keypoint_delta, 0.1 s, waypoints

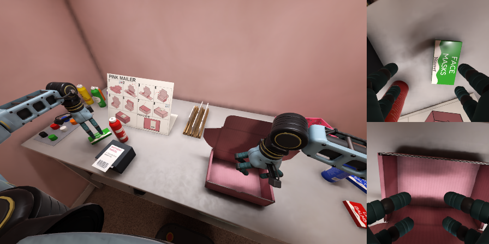R 245 437 187, 0 100 0, -98 0 19, 37, tips 19 -27 111, 19 26 111, -19 26 111, -19 -26 111. L -463 469 417, 2 100 -1, -75 2 66, 82, tips 19 49 131, 19 -49 131, -19 -49 131, -19 48 131. Base. Head 17 45. Camera 571, 0 71 71, 100 0 0

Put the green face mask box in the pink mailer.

R501500500503500499494500500t500500500i500500500m500500500r500500500 L476511534495498510496502497t500500500i500500500m500500500r500500500 B500500500 E499500
